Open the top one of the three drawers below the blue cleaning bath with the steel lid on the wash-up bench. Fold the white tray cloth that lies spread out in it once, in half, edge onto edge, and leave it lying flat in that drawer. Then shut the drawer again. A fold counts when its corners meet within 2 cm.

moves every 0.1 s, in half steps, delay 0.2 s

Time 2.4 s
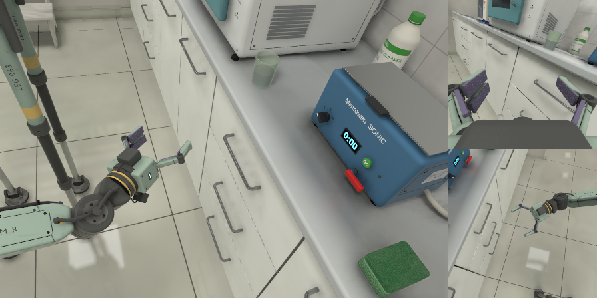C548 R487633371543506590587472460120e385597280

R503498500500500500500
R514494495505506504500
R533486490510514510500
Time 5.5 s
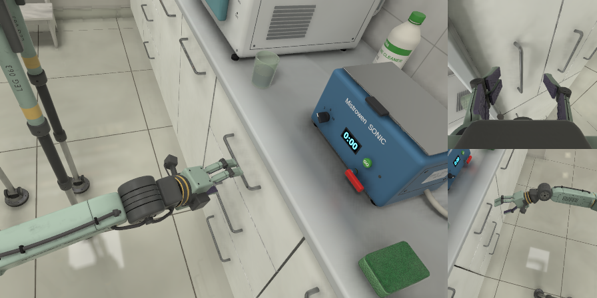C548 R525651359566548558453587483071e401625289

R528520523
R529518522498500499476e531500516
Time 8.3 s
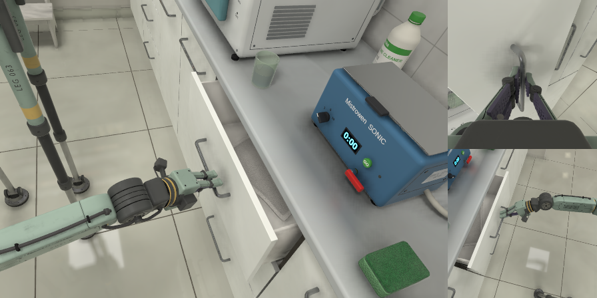C548 R512659360567547558454587483009e387629286

R397500460e386500492
R399500461e387500500
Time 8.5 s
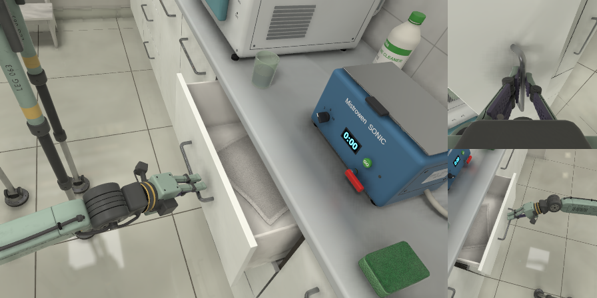C548 R502659356567547558454587483009e375629284

R399500461e384500508
R397500460
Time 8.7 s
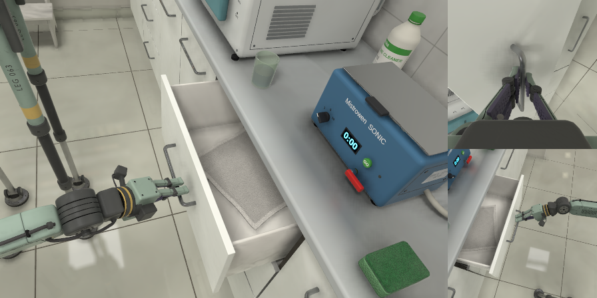C548 R492659352567547558454587483009e364629284

R399500461
R397500460
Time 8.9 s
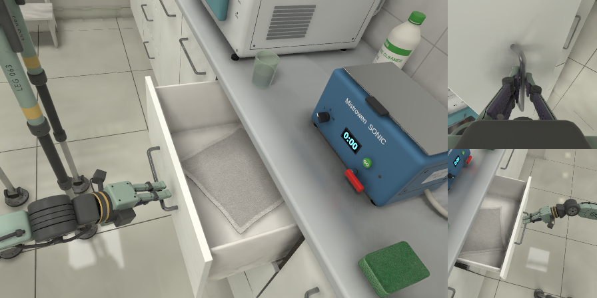C548 R481659348567547558454587483009e351630285

R405500463e391498541
R423500469e412494536
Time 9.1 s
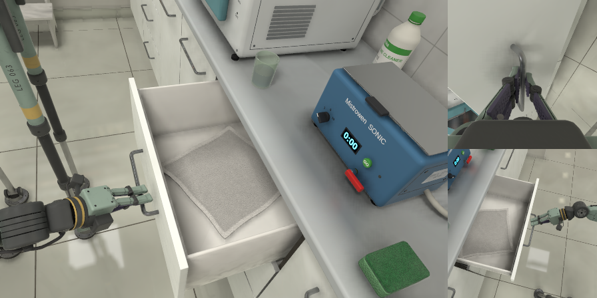C548 R471659344567547558454587483009e339631289

R446500479
R471500488
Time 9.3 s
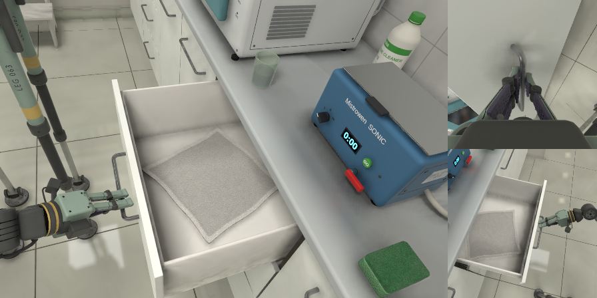C548 R461659341567547558454587483009e329631294

hold
R498500499
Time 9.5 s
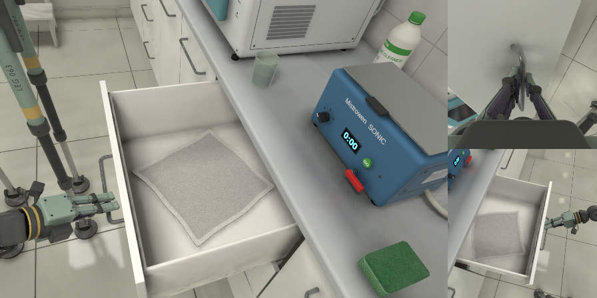C548 R456659339567547558454587483009e325631296

hold
R498500499500500500515
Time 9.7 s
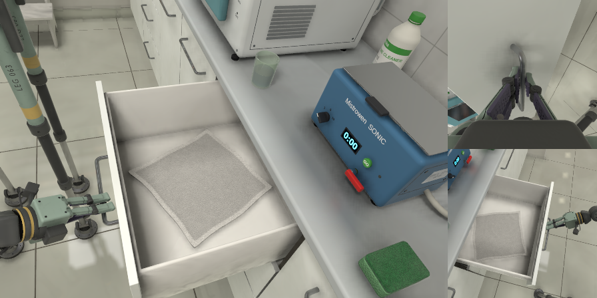C548 R456659339566547558454587483009e325631296

R497500498
R495496494499500502522
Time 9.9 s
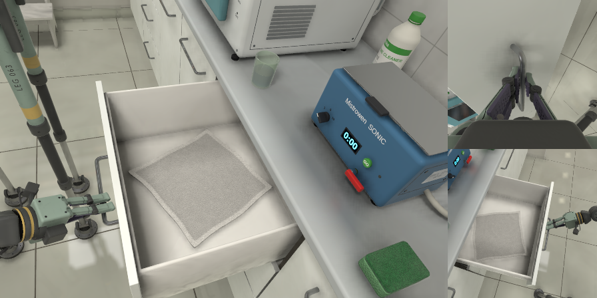C548 R456660339567547558454587483010e325631296

R479482482
R465466471499500502511
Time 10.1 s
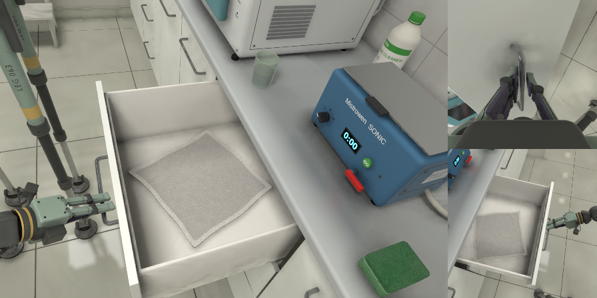C548 R455659338566547558453587483023e325631296

R467448477493502510500
R482434494487502518500e507400465
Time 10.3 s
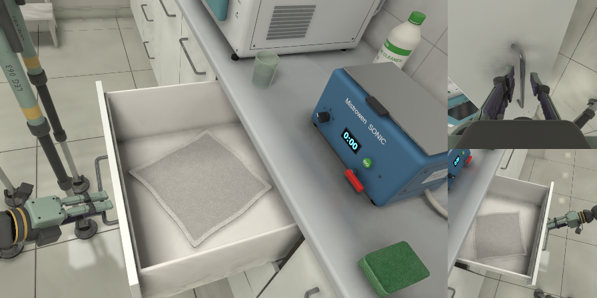C548 R452656335566548557453586482034e321629298

R496422509481502526500
R501416516479502527500
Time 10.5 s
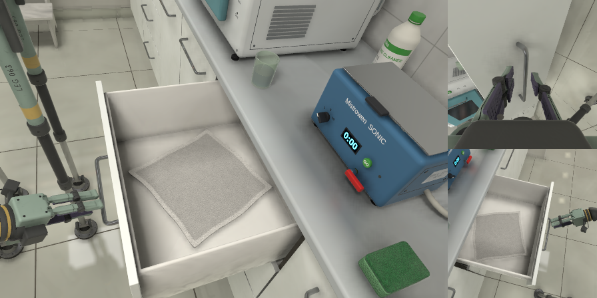C548 R450649334564555554447582479033e320620294

R503414520478502526500
R503418520479502527500e561360476
